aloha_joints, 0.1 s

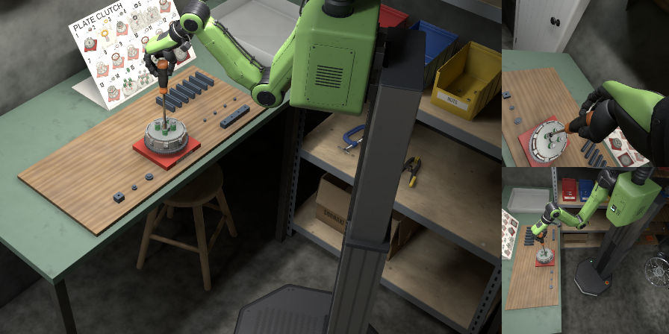R joints 20 5 120 -104 0, 521 -195 1163, -2 -8 -100, 100 -4 -1, 21, tips 10 27 124, 24 60 124, 2 65 125, -10 43 56. Torso joints 928. Base. Camera -7 1325 2317, 12 -72 -69, -98 -20 4
[0.349, 0.092, 2.089, -1.809, 0.003, 0.22, 0.010, 0.027, 0.124, 0.024, 0.060, 0.124, 0.002, 0.065, 0.125, -0.010, 0.043, 0.056, 0.928, 0.000, 0.000, 0.000]

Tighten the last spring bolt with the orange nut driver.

[0.348, 0.098, 2.086, -1.808, 0.012, 0.05, 0.024, 0.071, 0.101, 0.021, 0.042, 0.116, 0.005, 0.043, 0.114, -0.010, 0.042, 0.057, 0.928, 0.000, 0.000, 0.000]
